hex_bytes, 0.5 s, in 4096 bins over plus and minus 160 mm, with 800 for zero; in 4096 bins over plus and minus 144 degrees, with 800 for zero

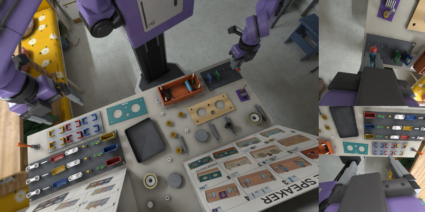R -328 398 155, 0 100 0, -84 0 -54, 94. L 281 628 433, 0 100 0, -94 0 -35, 16. Base. Camera 685, -10 93 36, 99 11 0

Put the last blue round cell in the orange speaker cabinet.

800800800800800800000807D1F6798018027FFFF1800800800
